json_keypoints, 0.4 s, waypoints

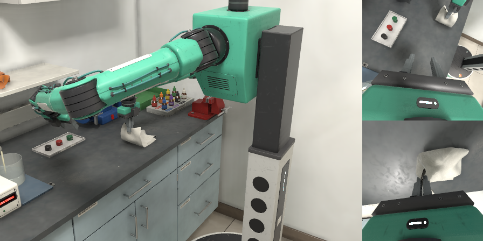R 545 44 91, 0 -1 -100, 0 -100 1, 5. L 582 365 217, 17 -62 -77, -97 -26 0, 45. Base. Camera -520 1298 832, 49 -78 -39, -85 -53 1
{"right": {"points": [545.6, 45.0, 210.5, 545.3, 56.7, 90.5, 545.3, 31.8, 90.6]}, "left": {"points": [561.8, 439.1, 309.3, 550.8, 356.3, 217.3, 613.3, 373.0, 217.5]}, "base": [0.0, 0.0, 0.000]}

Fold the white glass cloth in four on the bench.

{"right": {"points": [545.7, 11.6, 212.7, 545.3, 27.9, 93.0, 545.4, 1.2, 92.4]}, "left": {"points": [561.8, 439.2, 309.2, 550.8, 356.4, 217.2, 613.3, 373.1, 217.4]}, "base": [0.0, -0.1, 0.000]}
